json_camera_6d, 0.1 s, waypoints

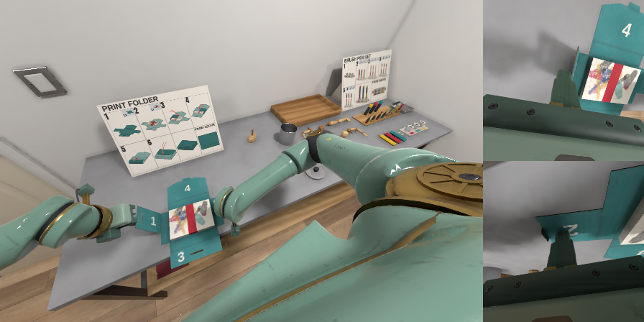R -36 146 619, -5 17 98, -94 33 -11, 0. L -327 183 486, 3 36 93, 94 -34 10, 0. Base. Camera 581, 0 -65 -76
{"right": {"position": [-0.036, 0.146, 0.619], "rotation": [0.347, 0.928, -0.139, -0.937, 0.334, -0.106], "gripper": 0.000}, "left": {"position": [-0.327, 0.183, 0.486], "rotation": [-0.353, -0.870, 0.344, 0.935, -0.338, 0.105], "gripper": 0.000}, "base": [0.000, 0.000, 0.000]}

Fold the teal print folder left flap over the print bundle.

{"right": {"position": [-0.036, 0.149, 0.623], "rotation": [0.352, 0.926, -0.139, -0.935, 0.341, -0.099], "gripper": 0.000}, "left": {"position": [-0.310, 0.180, 0.488], "rotation": [-0.382, -0.858, 0.343, 0.917, -0.397, 0.029], "gripper": 0.000}, "base": [0.000, 0.001, 0.000]}
